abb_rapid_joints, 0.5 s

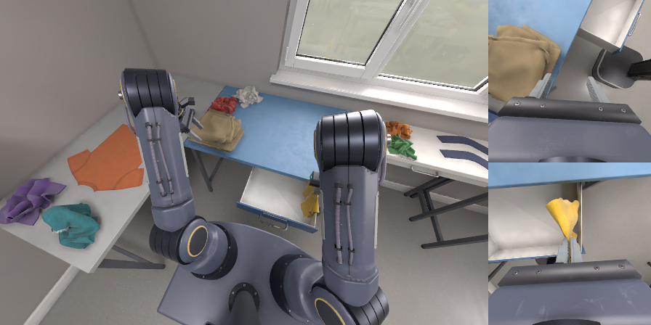R joints -44 56 -56 112 37 36 -29, 427 -195 877, 0 -5 -100, 0 -100 5, 3. L joints 2 38 -49 81 41 74 -127, 490 395 996, 16 -44 -88, -94 -34 0, 70. Torso joints 554. Base. Camera 41 24 1556, 53 18 -83, 32 -95 0
T_ROB_R: MoveAbsJ [-43.8,56.3,-56.5,111.9,37.5,35.9,-28.9], vmax, fine, tool0;
T_ROB_R: g_MoveTo 3.5;
T_ROB_L: MoveAbsJ [1.8,37.6,-48.7,80.7,40.5,74.0,-127.4], vmax, fine, tool0;
T_ROB_L: g_MoveTo 70.3;
Set_torso [554.3];
Set_base [0.0,0.0,0.0];

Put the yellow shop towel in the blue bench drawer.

T_ROB_R: MoveAbsJ [-42.8,60.9,-54.2,111.4,38.9,32.2,-27.5], vmax, fine, tool0;
T_ROB_R: g_MoveTo 0.0;
Set_base [0.0,-0.1,0.0];
